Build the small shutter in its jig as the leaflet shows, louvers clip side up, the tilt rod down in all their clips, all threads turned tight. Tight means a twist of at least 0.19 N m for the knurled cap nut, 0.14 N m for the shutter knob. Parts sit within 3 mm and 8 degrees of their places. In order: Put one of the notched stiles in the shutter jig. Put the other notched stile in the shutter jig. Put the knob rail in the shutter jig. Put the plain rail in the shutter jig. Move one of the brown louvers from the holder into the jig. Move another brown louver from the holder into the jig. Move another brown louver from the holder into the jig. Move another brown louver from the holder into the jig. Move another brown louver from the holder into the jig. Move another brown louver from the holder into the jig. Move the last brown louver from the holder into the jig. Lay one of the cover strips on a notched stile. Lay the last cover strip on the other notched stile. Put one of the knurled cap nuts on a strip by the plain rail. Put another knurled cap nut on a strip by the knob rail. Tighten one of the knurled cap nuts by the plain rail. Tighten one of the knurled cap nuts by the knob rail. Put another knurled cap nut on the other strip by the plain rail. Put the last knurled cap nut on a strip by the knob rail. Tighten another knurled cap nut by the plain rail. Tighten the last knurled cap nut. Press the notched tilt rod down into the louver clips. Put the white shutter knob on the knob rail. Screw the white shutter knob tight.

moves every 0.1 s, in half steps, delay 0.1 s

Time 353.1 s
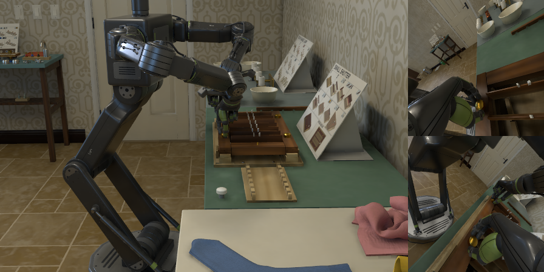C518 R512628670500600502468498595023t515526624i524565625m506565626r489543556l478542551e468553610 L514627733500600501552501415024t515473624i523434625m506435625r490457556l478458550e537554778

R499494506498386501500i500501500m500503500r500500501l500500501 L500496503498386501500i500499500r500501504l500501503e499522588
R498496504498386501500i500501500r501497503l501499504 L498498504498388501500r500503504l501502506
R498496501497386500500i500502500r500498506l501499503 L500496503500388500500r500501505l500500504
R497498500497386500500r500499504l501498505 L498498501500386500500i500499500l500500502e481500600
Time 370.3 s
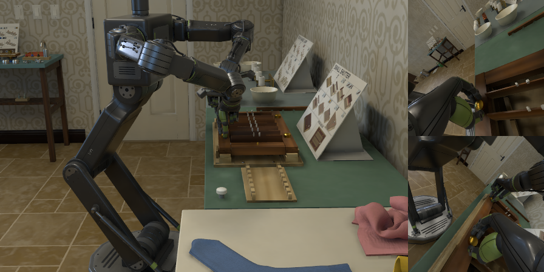C518 R513628670500600503474497596023t515527624i524566625m506566625r490543556l478542551e465552608 L514627733500600501547501412024t515474624i524435626m506436625r490457556l478458551e537553775

R498492504497390500500i500501500r500499502l500499501 L500492503498390501500t501500500i500497500m500497500r500501502l500501501e504508572
R497496503498386501500m500501500r500498506l501498505 L500496503500388500500r500502504l500501504e500512582
R497494503498384501500i499501500r500498504l500499504 L500496503499386498500t500499500r500503505l501502506
R497498503498384501500r500497504l500499503 L498500501499386498500m501499500r500501506l500500504e488504600
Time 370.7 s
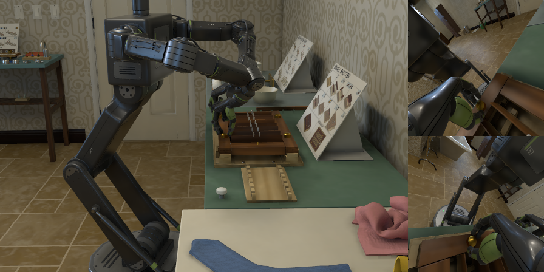C518 R512627671499600502410498544026t515526624i524567625m506567625r490541560l478540555e482553620 L514627733500600501597500476026t515474624i524432626m506433625r490459560l478460554e537555793

R498498501497384500500r500498504l500500502 L497498503498384501500l500500503
R497498500497384500500e547484555 L498498501497384500500r500499503l500500502e471494605
R497498500497386500500l501500502 L498498501499388498500r500500502
R497500500497400500500r500500502 L498500501499402498500l500500501
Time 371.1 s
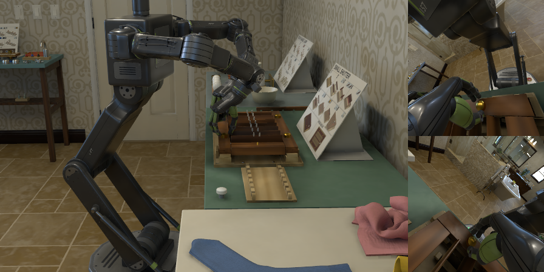C518 R512627671499600501408499460026t515526624i523567625m506568625r490539564l478540557e492550631 L515627733500600500581500559027t515474624i524432626m507433625r490459564l478460558e531553814

R497502500497414500500l500500502 L498502501497414500500r500501501e474480557
R499502498499422498500r500501501 L498502501499424498500r500501501l501500501e482462535
R499504498500432500500 L497502500500432500500
R497506497500442500500l501499501 L496504498498442501500e486504527
